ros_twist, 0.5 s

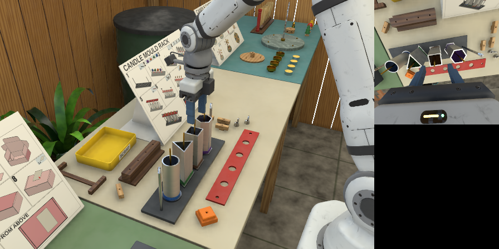R 533 -196 193, -1 0 -100, 3 -100 0, 56. Base. Camera 150 509 686, 42 -72 -55, -86 -51 1

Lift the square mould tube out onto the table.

twist: {linear: {x: 0.007, y: 0.006, z: -0.054}, angular: {x: 0.01, y: 0.00, z: 0.11}}
gripper: {position: 0.056}
cmd_vel: {linear: {x: 0.000, y: 0.000}, angular: {z: 0.000}}
